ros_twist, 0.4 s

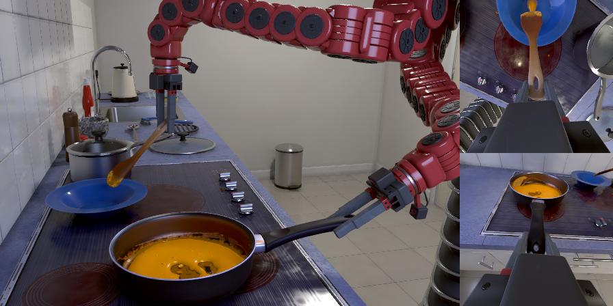R 130 529 978, 62 58 -53, 68 -73 0, 33. L 622 430 1090, 1 5 -100, 99 -17 0, 29. Camera -96 1245 1315, 52 -81 -26, -84 -54 0

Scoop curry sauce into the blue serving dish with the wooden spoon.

right_twist: {linear: {x: 0.000, y: 0.000, z: 0.000}, angular: {x: 0.00, y: 0.00, z: 0.00}}
right_gripper: {position: 0.028}
left_twist: {linear: {x: 0.000, y: 0.000, z: 0.000}, angular: {x: 0.00, y: 0.00, z: 0.00}}
left_gripper: {position: 0.000}
